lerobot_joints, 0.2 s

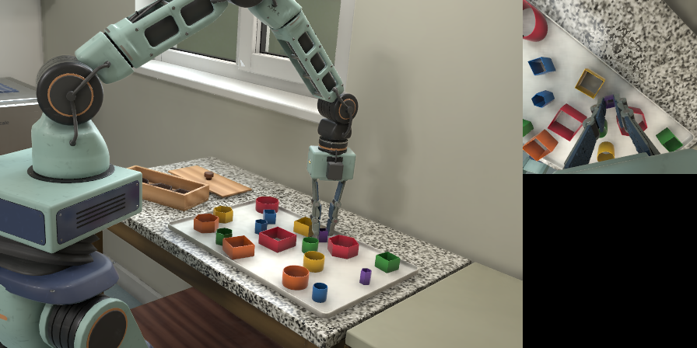R joints 41 51 7 89 -7 41 -66, 473 -326 43, 0 1 -100, 56 -83 -1, 20. Torso joints 371. Base. Camera -702 -750 557, 85 43 -31, 47 -88 6
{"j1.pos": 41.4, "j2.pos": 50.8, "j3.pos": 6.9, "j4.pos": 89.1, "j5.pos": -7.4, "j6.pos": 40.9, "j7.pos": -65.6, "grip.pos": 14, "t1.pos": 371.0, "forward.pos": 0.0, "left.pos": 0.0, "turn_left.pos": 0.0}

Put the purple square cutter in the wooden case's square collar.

{"j1.pos": 41.6, "j2.pos": 48.1, "j3.pos": 7.4, "j4.pos": 89.7, "j5.pos": -7.3, "j6.pos": 43.1, "j7.pos": -66.0, "grip.pos": 10, "t1.pos": 371.1, "forward.pos": -0.1, "left.pos": 0.0, "turn_left.pos": 0.0}
